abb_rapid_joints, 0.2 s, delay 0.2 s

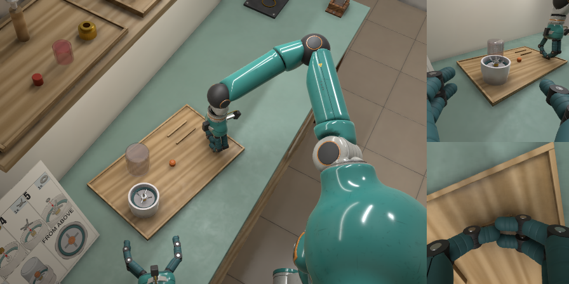R joints 74 108 -59 118 100 -70 -93, 406 -412 17, -1 3 -100, -56 83 3, 0, tips 0 -6 129, 12 5 130, -12 5 130. L joints 70 58 -43 106 -59 25 -144, 548 -8 116, 25 -96 -17, -97 -25 1, 108, tips 0 63 145, 12 -62 147, -12 -62 147. Torso joints 360. Base. Camera 460 494 1321, -3 -57 -82, -99 -7 9
T_ROB_R: MoveAbsJ [74.0,108.5,-58.9,118.2,99.9,-69.8,-92.7], vmax, fine, tool0;
T_ROB_R: g_MoveTo 0.0;
T_ROB_R: Set_thumb [0.0,-6.3,128.5];
T_ROB_R: Set_index [11.5,5.0,129.7];
T_ROB_R: Set_middle [-11.5,5.3,129.9];
T_ROB_L: MoveAbsJ [69.5,57.8,-43.1,106.1,-59.5,25.0,-143.7], vmax, fine, tool0;
T_ROB_L: g_MoveTo 107.9;
T_ROB_L: Set_thumb [0.0,63.4,145.3];
T_ROB_L: Set_index [11.5,-61.7,146.6];
T_ROB_L: Set_middle [-11.5,-61.7,146.6];
Set_torso [359.5];
Set_base [0.0,0.0,0.0];

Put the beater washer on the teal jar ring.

T_ROB_R: MoveAbsJ [74.1,109.0,-58.4,120.2,97.5,-69.9,-90.1], vmax, fine, tool0;
T_ROB_R: Set_thumb [0.0,-4.8,128.6];
T_ROB_R: Set_index [11.5,4.3,129.3];
T_ROB_R: Set_middle [-11.5,4.1,129.6];
T_ROB_L: Set_thumb [0.0,62.7,145.0];
T_ROB_L: Set_index [11.5,-62.4,146.2];
T_ROB_L: Set_middle [-11.5,-62.4,146.2];
Set_base [0.0,0.1,0.0];
